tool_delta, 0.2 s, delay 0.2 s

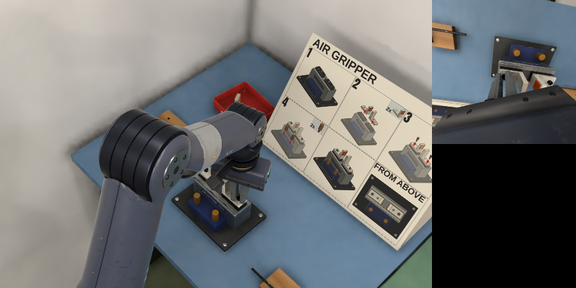R 55 1013 696, 0 100 -1, -93 0 36, 9. Base. Camera 1915, 0 77 64, 100 -1 0

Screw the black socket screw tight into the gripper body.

R500500500500500603492 B500500500
